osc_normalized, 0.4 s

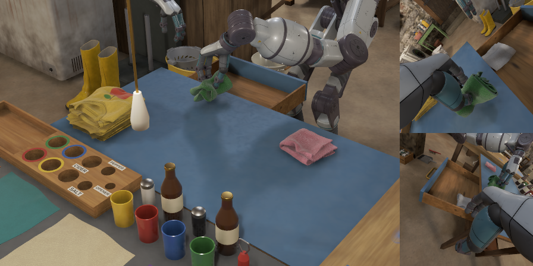R 676 -329 886, 0 0 -100, 19 98 0, 79, tips 21 8 153, 30 107 155, 6 107 155. L 893 56 881, 18 0 -98, 8 100 1, 14, tips 22 -42 153, 31 -76 154, 6 -76 154. Base. Camera 2213 1158 1805, -63 -55 -55, -65 76 -3

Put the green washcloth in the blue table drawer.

[0.000, 0.000, 0.000, 0.000, 0.000, 0.000, -0.32, 0.000, 0.000, 0.000, 0.000, 0.000, 0.000, 0.000, 0.000, 0.000, -0.266, -0.183, -0.006, -0.006, 0.000, 0.036, 0.99, 0.000, 0.000, 0.000, 0.000, 0.000, 0.000, 0.000, 0.000, 0.000, 0.000, 0.000, 0.000]
